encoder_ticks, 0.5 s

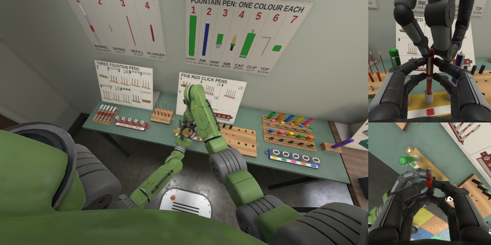R joints -31 10 48 44 135 127 -147, 509 59 146, 1 0 -100, 69 -73 1, 7, tips 18 -11 145, 18 12 145, -18 5 145, -18 -4 145. L joints -25 -14 -3 85 31 31 47, 519 72 102, 99 -15 -2, -15 -99 0, 10, tips 19 13 146, 18 -13 146, -18 -13 146, -18 13 145. Torso joints 806. Base. Camera 99 15 840, 51 11 -86, 22 -98 0
1694,2162,2597,2544,3579,3493,371,7,18,-11,145,18,12,145,-18,5,145,-18,-4,145,1762,1884,2013,3010,2399,2403,2581,10,19,13,146,18,-13,146,-18,-13,146,-18,13,145,806,0,0,2048

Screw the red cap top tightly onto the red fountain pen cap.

1678,2194,2526,2601,3558,3529,844,0,18,21,124,18,-33,112,-18,-36,110,-18,38,109,1763,1885,2013,3010,2398,2403,2582,0,19,8,144,18,-3,143,-18,-4,143,-18,4,142,806,0,0,2048
